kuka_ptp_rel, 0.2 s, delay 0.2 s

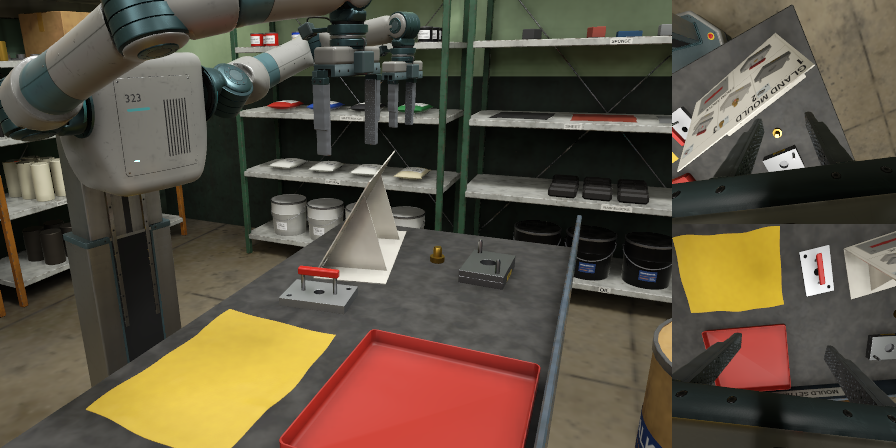R joints 109 2 -88 78 -72 97 -103, 583 97 404, 0 0 -100, 0 100 0, 128. L joints 44 109 -34 107 106 -97 2, 342 649 367, -1 0 -100, 7 100 0, 64. Torso joints 758. Base. Camera 1184 -670 563, -61 73 -31, 77 63 -2

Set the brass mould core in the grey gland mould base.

R: PTP_REL {A1 0.07, A2 0.09, A3 0.05, A4 0.27, A5 0.04, A6 -0.02, A7 0.18}
L: PTP_REL {A1 -0.61, A2 -2.84, A3 3.18, A4 -0.29, A5 -1.58, A6 -2.91, A7 1.33}
